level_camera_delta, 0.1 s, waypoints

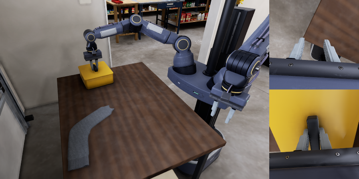R -280 536 1030, 0 100 0, -89 0 -45, 22. L 327 449 461, 0 100 0, -71 0 71, 44. Base. Camera 631, 0 57 82, 100 1 0

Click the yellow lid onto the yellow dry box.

R502516500500499500478 L498499501499499500500 B500500500
